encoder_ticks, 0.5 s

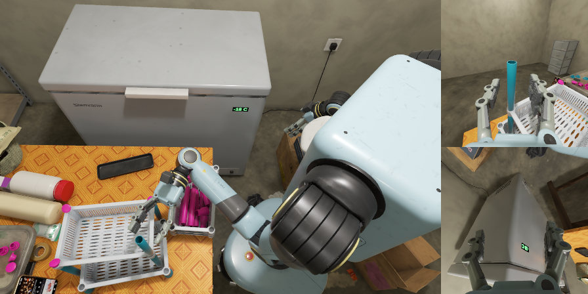R joints -34 16 140 6 -75 1, 277 -279 136, 47 -2 -88, -18 98 -11, 104. L joints 2 -8 107 -100 -107 -107, 296 419 288, -34 94 -5, 94 33 -3, 57. Torso joints 402. Camera 78 424 972, 33 -41 -85, -72 -70 5
1663,2234,3646,2118,1195,2062,104,2075,1962,3261,912,825,827,57,402

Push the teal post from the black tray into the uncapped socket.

1663,2235,3646,2119,1196,2062,104,2210,1975,3240,879,828,704,57,402
